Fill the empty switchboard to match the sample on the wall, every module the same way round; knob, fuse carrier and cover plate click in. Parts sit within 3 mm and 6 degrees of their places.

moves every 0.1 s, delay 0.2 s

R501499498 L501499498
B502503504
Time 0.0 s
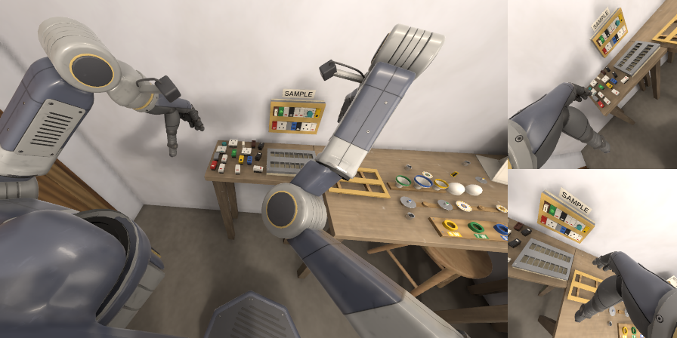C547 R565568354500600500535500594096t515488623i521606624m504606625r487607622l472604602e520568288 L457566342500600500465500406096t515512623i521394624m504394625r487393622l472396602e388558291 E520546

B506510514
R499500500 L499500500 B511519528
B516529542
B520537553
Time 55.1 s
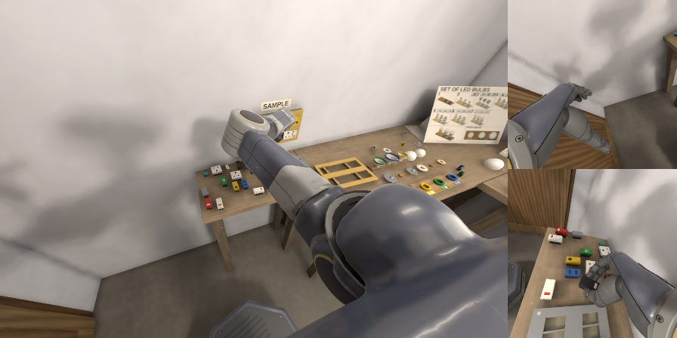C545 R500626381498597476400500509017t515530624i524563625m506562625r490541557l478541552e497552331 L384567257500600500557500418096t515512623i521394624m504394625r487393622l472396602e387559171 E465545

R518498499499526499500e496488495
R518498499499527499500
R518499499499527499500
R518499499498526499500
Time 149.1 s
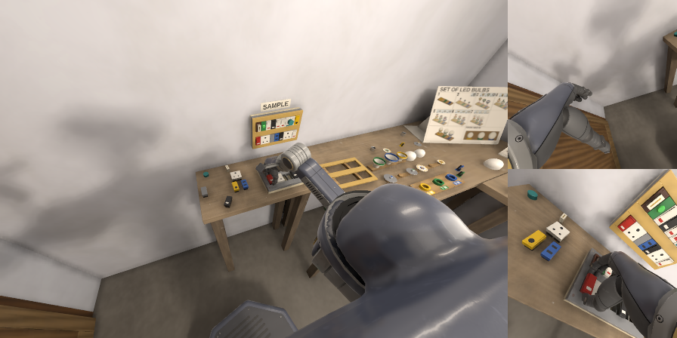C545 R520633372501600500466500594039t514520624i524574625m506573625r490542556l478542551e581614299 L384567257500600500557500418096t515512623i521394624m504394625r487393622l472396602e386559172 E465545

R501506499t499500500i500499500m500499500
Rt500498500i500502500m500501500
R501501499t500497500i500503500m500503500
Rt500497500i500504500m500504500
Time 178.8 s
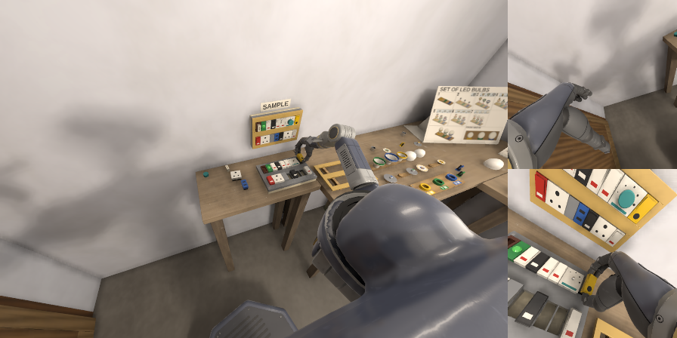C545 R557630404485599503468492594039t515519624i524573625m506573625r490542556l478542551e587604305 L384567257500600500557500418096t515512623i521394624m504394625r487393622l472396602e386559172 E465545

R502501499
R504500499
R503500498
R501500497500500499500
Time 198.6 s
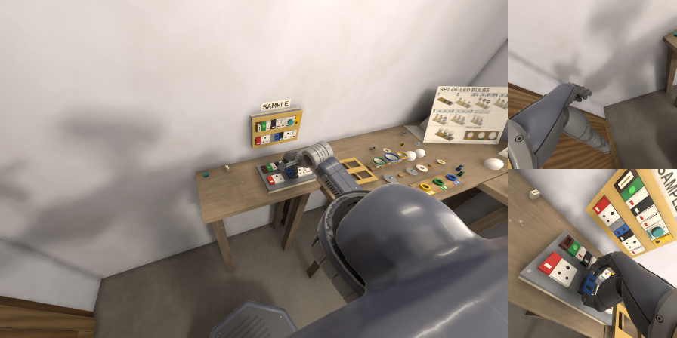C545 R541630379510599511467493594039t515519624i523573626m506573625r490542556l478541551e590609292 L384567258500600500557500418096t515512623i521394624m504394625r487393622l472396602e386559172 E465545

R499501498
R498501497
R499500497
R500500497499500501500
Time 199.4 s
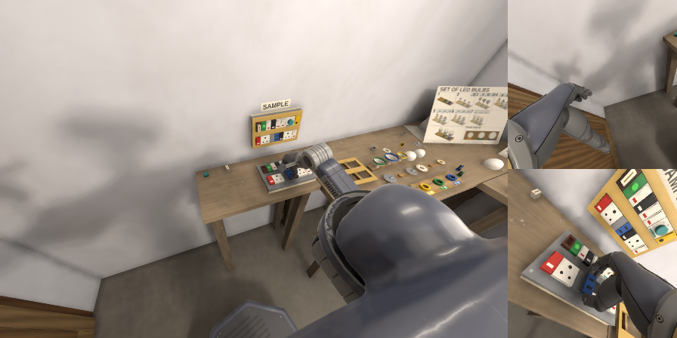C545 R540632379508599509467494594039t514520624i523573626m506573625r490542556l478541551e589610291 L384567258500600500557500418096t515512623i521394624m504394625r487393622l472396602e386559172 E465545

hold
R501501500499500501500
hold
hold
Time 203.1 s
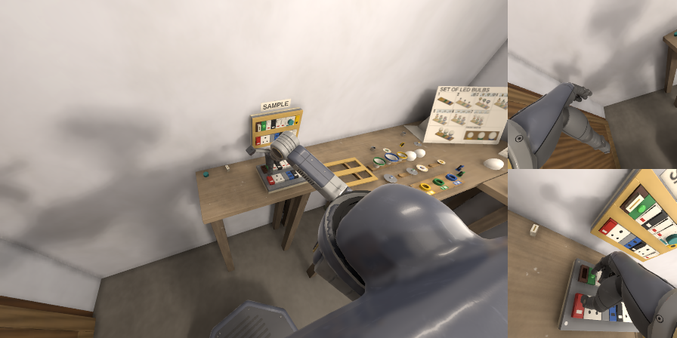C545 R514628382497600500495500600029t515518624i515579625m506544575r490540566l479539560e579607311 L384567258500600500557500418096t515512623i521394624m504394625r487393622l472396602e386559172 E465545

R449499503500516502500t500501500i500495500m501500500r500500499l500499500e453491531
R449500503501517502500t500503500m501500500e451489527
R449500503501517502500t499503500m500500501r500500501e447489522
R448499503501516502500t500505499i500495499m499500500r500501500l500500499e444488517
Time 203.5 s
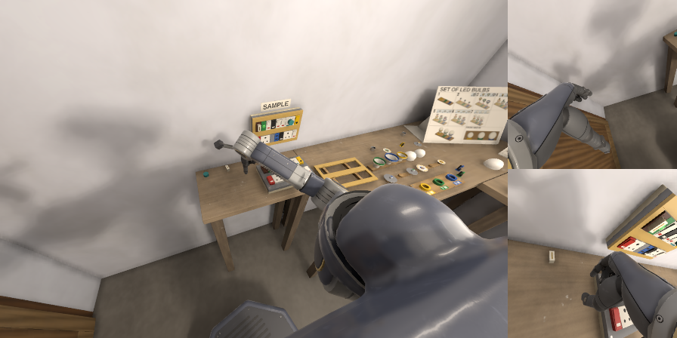C545 R491628384494600501520500598022t515520624i515572625m506544574r490540565l479539559e560604326 L384567257500600500557500418096t515512623i521394624m504394625r487393622l472396602e387559172 E465545

R448500502501516502500t500499500i500499500r500500501l500501500e443485512
R449500503502516502500t500502500i500496499r500501500
R450499503502515502500t500500501i500502500r500500501
R453500502501514502500
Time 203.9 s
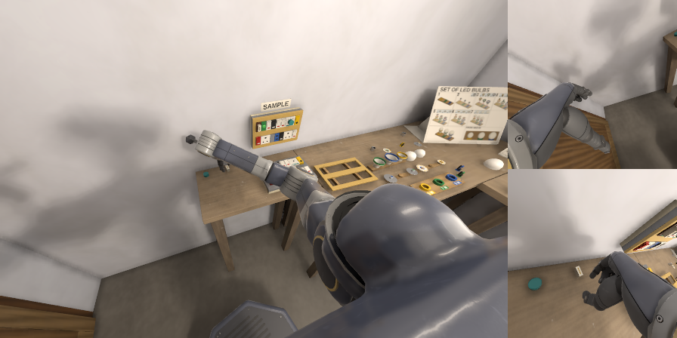C545 R468628385492600504545500589019t515523624i515569625m506544574r490540566l478539559e536598334 L384567257500600500557500418096t515512623i521394624m504394625r487393622l472396602e387559171 E465545

R459502502501513502500
R471508502501510501500
R484514501501506501500
R494515500
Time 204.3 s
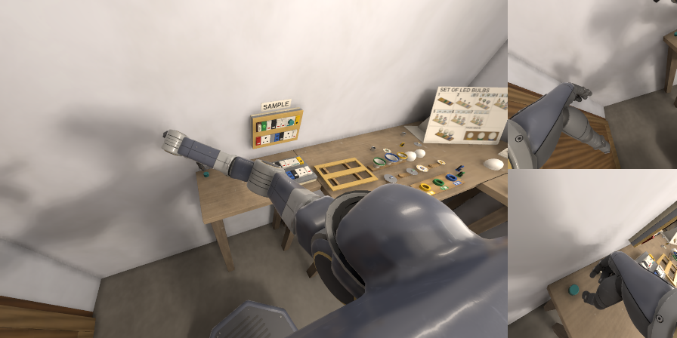C545 R448629387491599507562500578018t515524625i516570625m506544574r490540567l478540560e510590332 L385567257500600500557500418096t515512623i521394624m504394625r487393622l472396602e387559171 E465545

R500512500
R501507500
hold
hold
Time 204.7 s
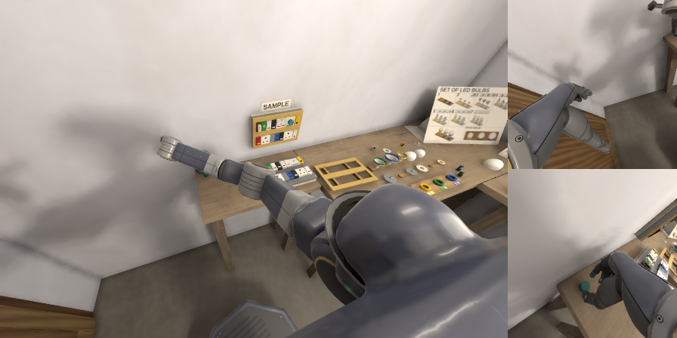C545 R445635387491599508565500576018t515524625i516570625m506544574r490540567l478540560e504589329 L385567257500600500557500418096t515512623i521394624m504394625r487393622l472396602e387559171 E465545

hold
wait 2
R503499500
hold
hold
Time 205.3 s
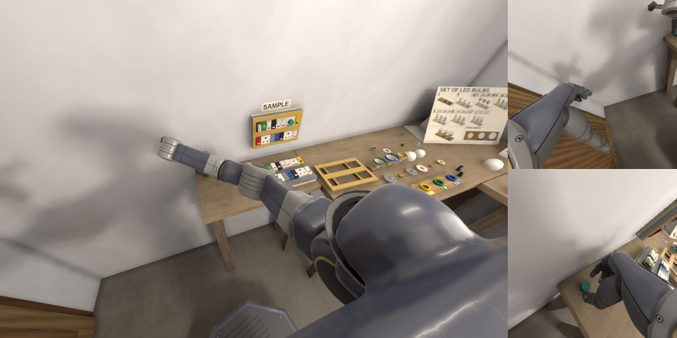C545 R445635387491599508565500576018t515524625i516570625m506544574r490540567l478540560e504589329 L385567257500600500557500418096t515512623i521394624m504394625r487393622l472396602e387559171 E465545

hold
R502504500
R504509500
R504511500
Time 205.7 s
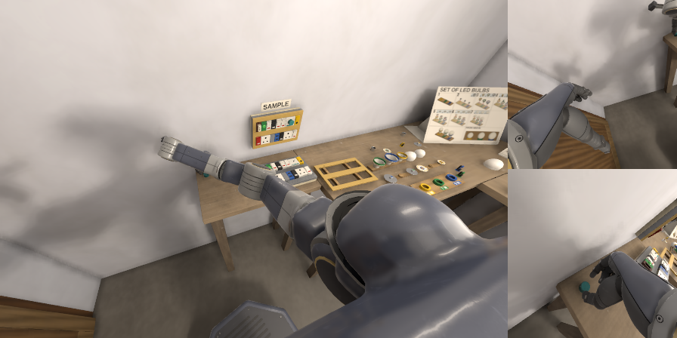C545 R445635387491599508565500576018t515524625i516570625m506544574r490540567l478540560e504589329 L384567257500600500557500418096t515512623i521394624m504394625r487393622l472396602e387559171 E465545

R502511500
R501509500
R501505500
R501502499
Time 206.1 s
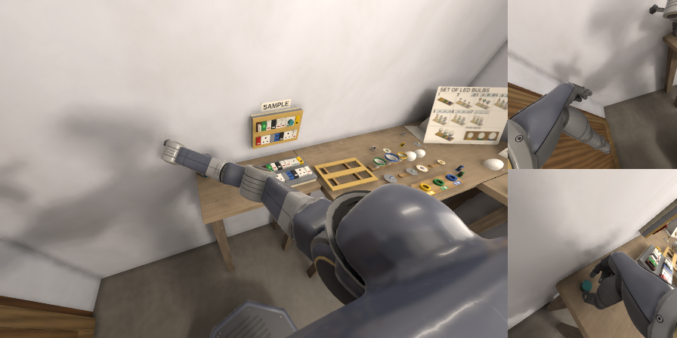C545 R446640387491599508565500576018t515524625i516570625m506544574r490540567l478540560e504591329 L384567257500600500557500418096t515512623i521394624m504394625r487393622l472396602e387559171 E465545

hold
hold
R502499500
Rt500505500i499497501
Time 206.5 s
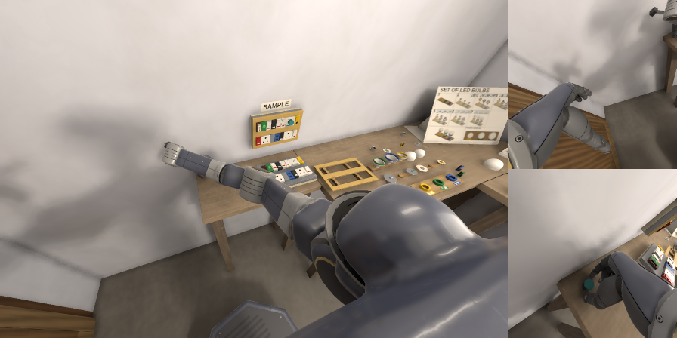C545 R446642387491599508565500576018t515524625i516570625m506544574r490540567l478540560e504592328 L385567257500600500557500418096t515512623i521394624m504394625r487393622l472396602e387559171 E465545

Rt500506500
Rt500506500i500495500
Rt500505500i500492500
Rt500505500i501492500
Rt500504499i500495499r500500499
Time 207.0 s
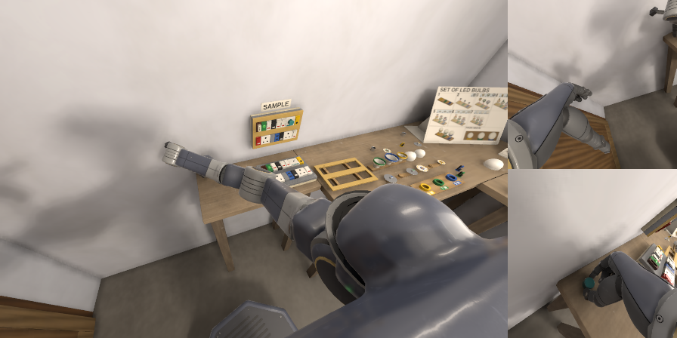C545 R446642388491599508565500576011t515529625i515567626m506543574r490540567l478540560e504592328 L385567257500600500557500418096t515512623i521394624m504394625r487393622l472396602e387559171 E465545

Rt501511496i502490496m500500498r500500497l501500498
Rt501517494i502485494m500500497
Rt502518494i503484494r500500497l501500497
Ri502483495m500500497r500500497
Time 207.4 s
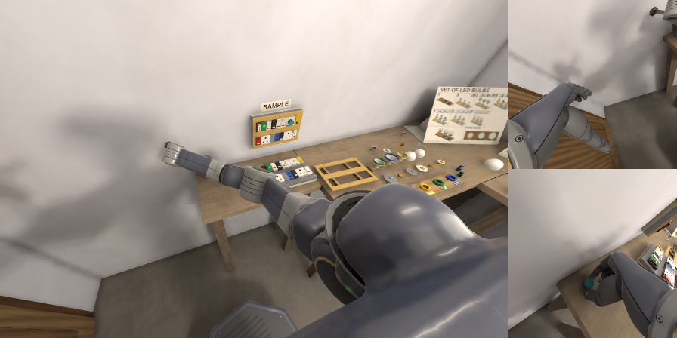C545 R446642388491599508565500576009t515530624i515565626m506544573r490540565l479540559e504592328 L384567257500600500557500418096t515512623i521394624m504394625r487393622l472396602e387559171 E465545

Rm500500497r500500497l500500498
Rm500500497r500500497l500500498
Rm500500497r500500497l500500498
R501498500
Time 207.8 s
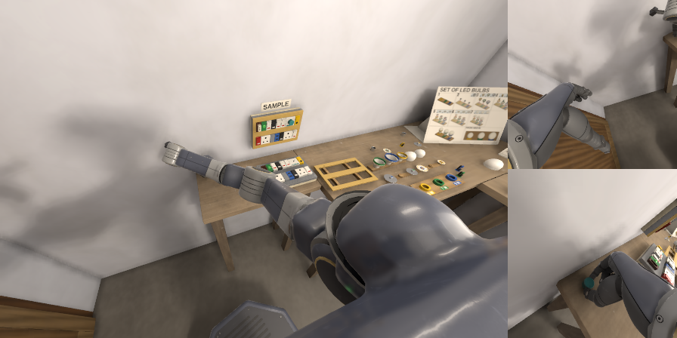C545 R446642388491599508565500576008t515531624i515564625m506544569r490540562l479540556e504592328 L385567257500600500557500418096t515512623i521394624m504394625r487393622l472396602e387559171 E465545

R501490500m500500497r500501497l500501498
R502480499e502491506
R504474499m500500497l500501498
R509473500500498500500m500500497r499501498l500501498
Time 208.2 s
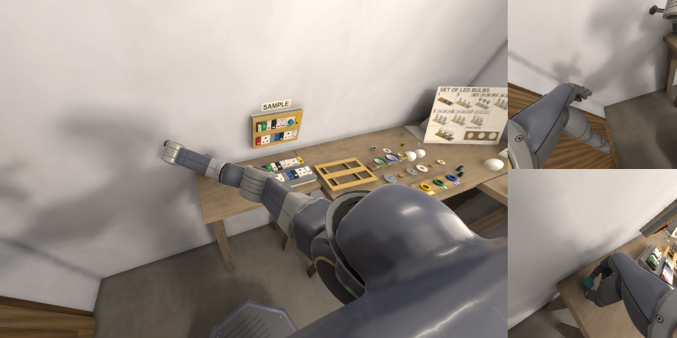C545 R446639387491599508565500576008t515531624i515564626m506544566r491541558l479540554e504591328 L385567257500600500557500418096t515512623i521394624m504394625r487393622l472396602e387559171 E465545

R523478501500494500500
R537484502500490500500m500501499r499501499
R548491502500487500500
R552495502500486500500e559517504
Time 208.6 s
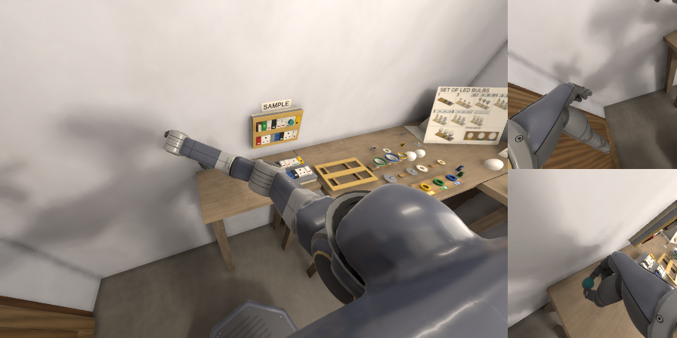C545 R453628388491599508560499580008t515531624i515564626m506544563r490542556l478541551e511590333 L385567257500600500557500418096t515512623i521394624m504394625r487393622l472396602e387559172 E465545

R553497502499485500500e559514499
R553497503499485500500e557513492
R553497504500485500500e554512487
R553497504500485500500e551511483
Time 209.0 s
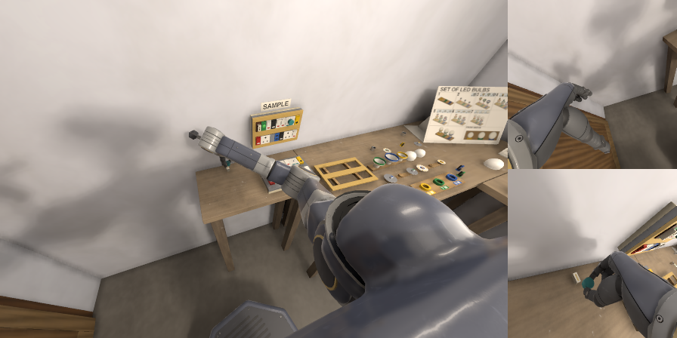C545 R475626389489599505541500591009t515531624i515564626m506545563r490542556l478542551e537598334 L384567257500600500557500418096t515512623i521394624m504394625r487393622l472396602e387559171 E465545

R553496505500485500500e548509480
R553496506500485500500e544506478
R553497507500485500500e540504477
R553497508500485500500e535502477
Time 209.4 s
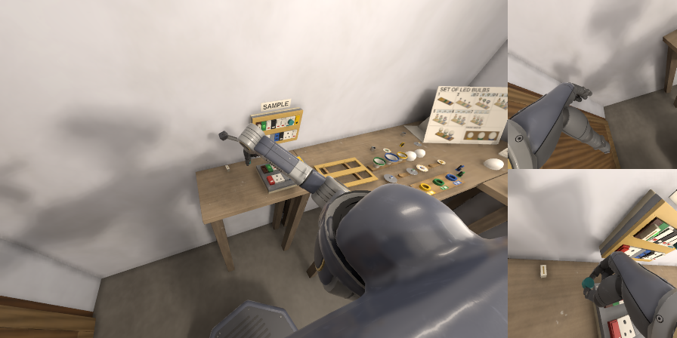C545 R498625391488599503519500598009t515531624i515564626m506545563r490542556l478542551e560603327 L384567257500600500557500418096t515512623i521394624m504394625r487393622l472396602e387559171 E465545

R552497509500485500500e531499478
R552496510500485500500
R552496511500485500500
R550497510500485499500
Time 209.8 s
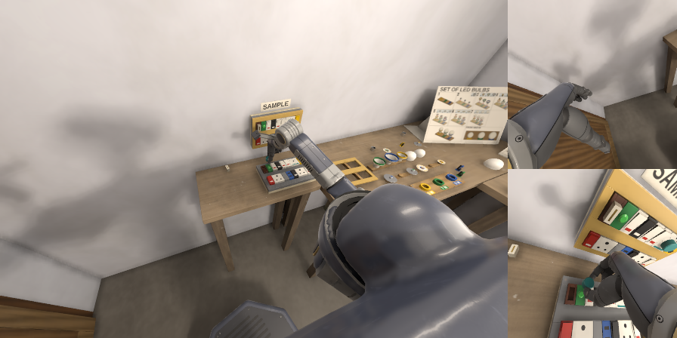C545 R521624395488599500496500600009t515531624i515564626m506545563r490542556l478542551e577604316 L384567257500600500557500418096t515512623i521394624m504394625r487393622l472396602e386559172 E465545

R546497510500486499500
R540499509501488500500e512491495
R529505506501491500500
R519511503500494500500
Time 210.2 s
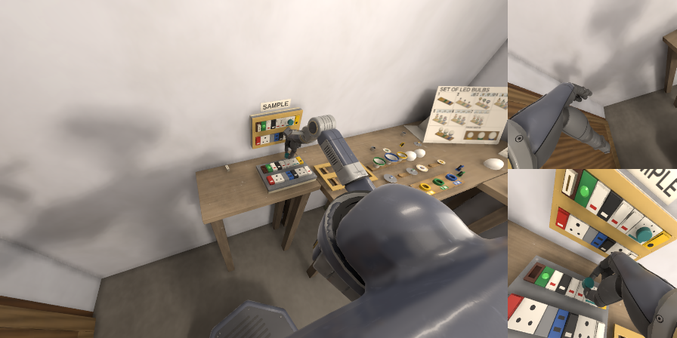C545 R543623400488599497474500597009t515531624i515564626m506545563r490542556l478542551e585601311 L384567257500600500557500418096t515512623i521394624m504394625r487393622l472396602e386559172 E465545

R509512501
R503510499
R500505499
hold
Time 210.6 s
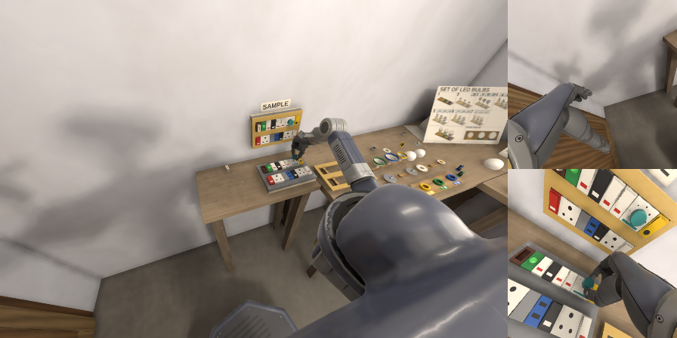C545 R550627401488599496467500594009t515531624i515564626m506545563r490542556l478542551e587601309 L384567257500600500557500418096t515512623i521394624m504394625r487393622l472396602e386559172 E465545

R500499499
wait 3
R499499499
R498499498
hold
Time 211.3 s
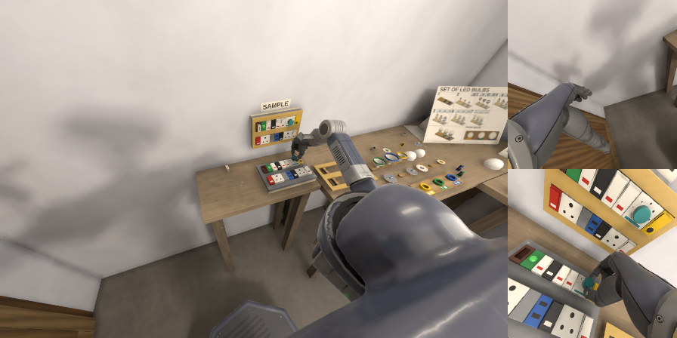C545 R550628401489599496467500594009t515531624i515564626m506545563r490542556l478542551e586601309 L384567257500600500557500418096t515512623i521394624m504394625r487393622l472396602e386559172 E465545

hold
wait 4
R501501500
R501502500
R501503499
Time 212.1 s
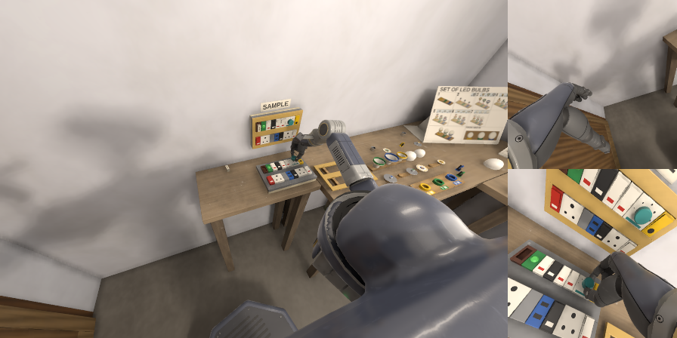C545 R549628401489599496467500594009t515531624i515564626m506545563r490542556l478542551e586602308 L384567257500600500557500418096t515512623i521394624m504394625r487393622l472396602e386559172 E465545

R501503499
R500504499
R500505499
hold
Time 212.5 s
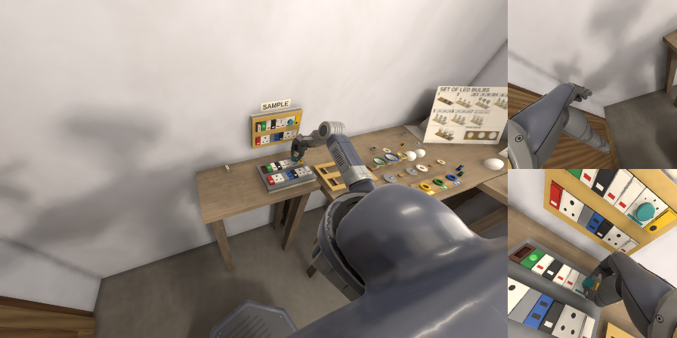C545 R550630401489599496467500594009t515531624i515564626m506545563r490542556l478542551e586602308 L384567257500600500557500418096t515512623i521394624m504394625r487393622l472396602e386559172 E465545

R500502499
hold
hold
Rt501513496i502487496r500501500
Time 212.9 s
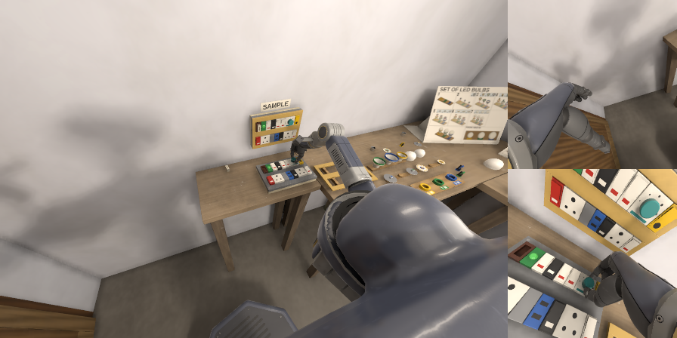C545 R549631401489599496467500594009t515531624i515564626m506545563r490542556l478542551e586603308 L384567257500600500557500418096t515512623i521394624m504394625r487393622l472396602e386559172 E465545

Rt500504499i501496499
Rt500499500i500501500r500499500
Rt500498500i500502500r500499500
Rt500497500i500503500
Rt500496500i500504500
Rt500495500i500504500m500498503r500499504l500499501
Rm500498507l501498505
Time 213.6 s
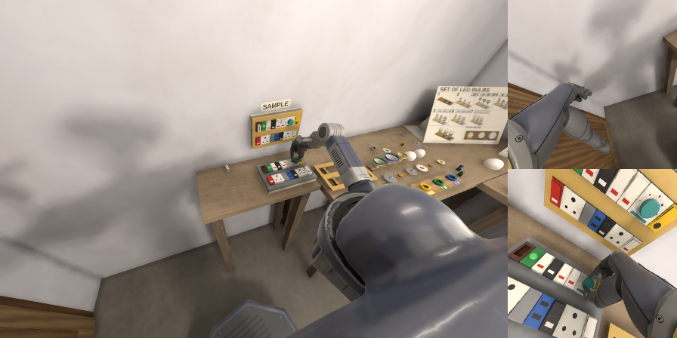C545 R549631401489599496467500594013t515528624i515568626m506545563r490541556l478541551e586603308 L384567257500600500557500418096t515512623i521394624m504394625r487393622l472396602e386559172 E465545

Rm500498508r500499507l500499504
Rm500500506r500500505l500499503
Rt500499500m500500502r500500504l500500502
Rm500500502
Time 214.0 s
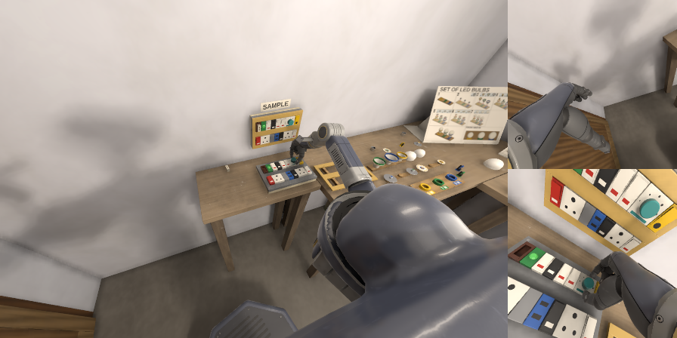C545 R549631401489599496467500594018t515524624i515571626m506542570r490540562l478540555e586603308 L384567257500600500557500418096t515512623i521394624m504394625r487393622l472396602e386559172 E465545

R501498499m500500502r500500502l501500502
R501493499
R500488500500500499500l500500502
R496488504501500496500m500501501
R493492509503500494500m500501501
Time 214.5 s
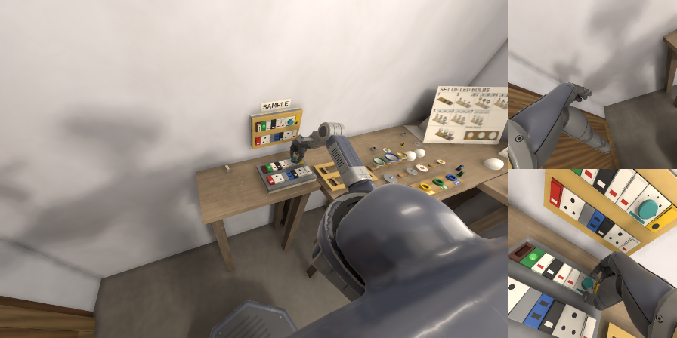C545 R550630401489599496467500594019t515523624i515571626m506542573r490540566l479540558e586603308 L384567257500600500557500418096t515512623i521394624m504394625r487393622l472396602e386559172 E465545

R492496511503500493500
R494498510502500494500e498491511
R497499505501500496500
Rl501499501
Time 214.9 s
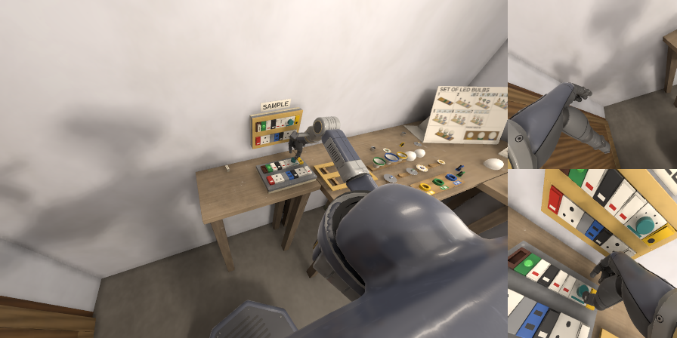C545 R547626405496600499467500594019t515523624i515571626m506543574r490540566l478540559e585599312 L384567257500600500557500418096t515512623i521394624m504394625r487393622l472396602e386559172 E465545

R500499499
hold
hold
R499503500
R499506501
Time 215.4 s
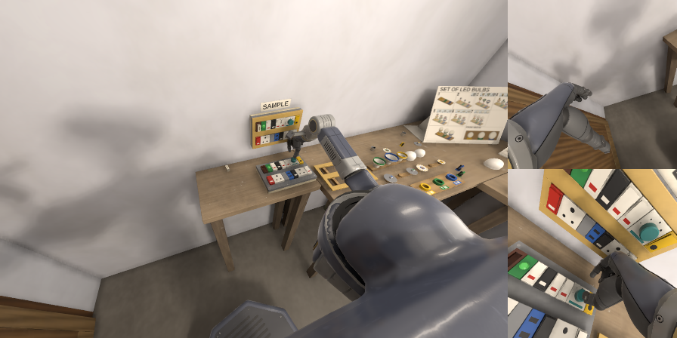C545 R547626407500600500467500595019t515523624i515571626m506543574r490540566l479539560e585598314 L384567257500600500557500418096t515512623i521394624m504394625r487393622l472396602e386559172 E465545

R500508499
R501510497
R502515495
R502520495
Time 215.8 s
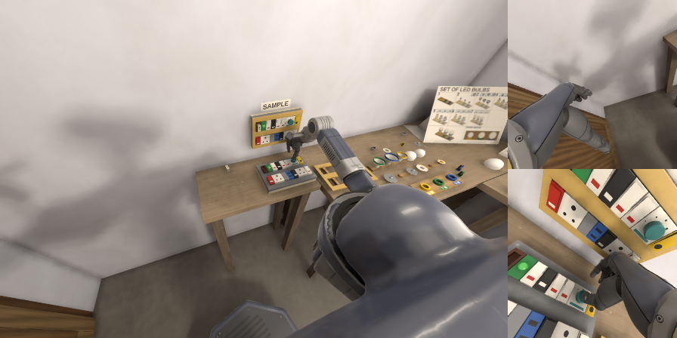C545 R546628407500600500467500594020t515523624i515571626m506543574r490540566l479539560e584598314 L384567257500600500557500418096t515512623i521394624m504394625r487393622l472396602e386559172 E465545

R502525496
R502529496t501495502
R502529497t502493503
R502529499t502490504
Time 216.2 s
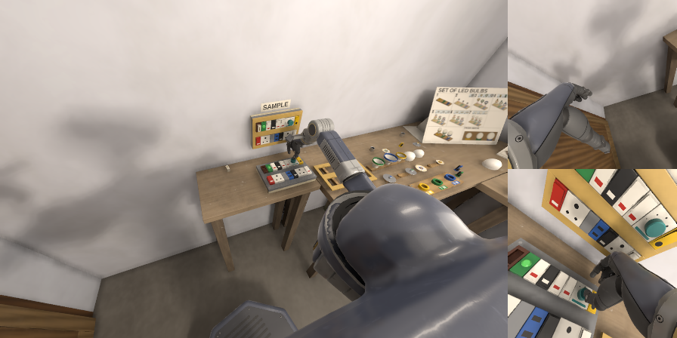C544 R547629407500600501467499594015t514528622i515571626m506543574r490540566l479539560e584600315 L384567258500600500557500418096t515512623i521394624m504394625r487393622l472396602e387559174 E465545

Rt502488505
Rt502486505
R500527500t502485505
R500519502t502483504
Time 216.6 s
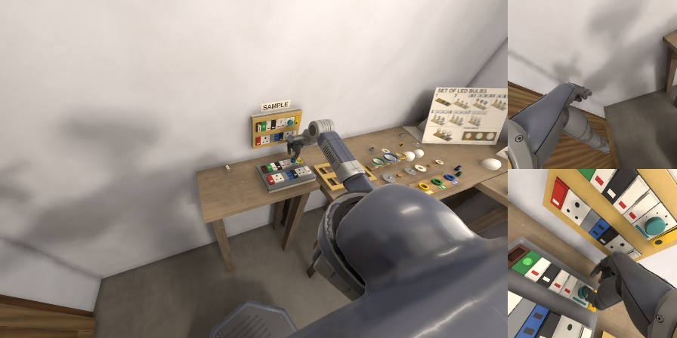C544 R547629407500600501467499594012t515530621i515571626m506543574r490540566l479539560e585600315 L384567258500600500557500418096t515512623i521394624m504394625r487393622l472396602e387559174 E465545

R499509504t502482504
R499503504t503482503
R500499500e503498498
R504498490t502489500
